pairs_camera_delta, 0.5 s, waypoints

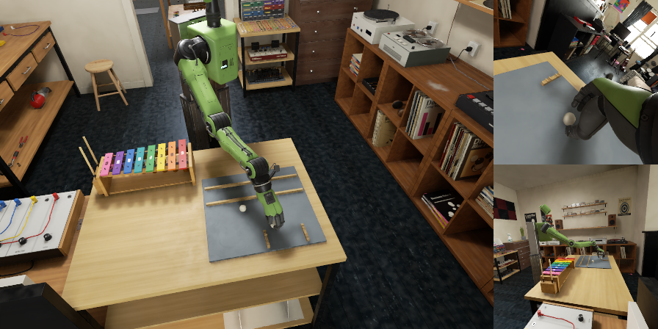R 103 212 1145, 3 74 68, 43 60 -67, 39, tips 15 20 124, 24 74 125, 6 74 126, -10 40 66. Base. Camera 981, -3 -74 -68

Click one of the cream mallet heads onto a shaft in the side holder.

position x=+0 y=+11 z=+9 grip=+1 thumb thumb_x=+0 thumb_y=+0 thumb_z=+0 index index_x=+0 index_y=+0 index_z=+0 middle middle_x=+0 middle_y=+0 middle_z=-1 ring ring_x=+0 ring_y=+0 ring_z=+0 | base forward=+0 left=+0 turn_left=+0.0
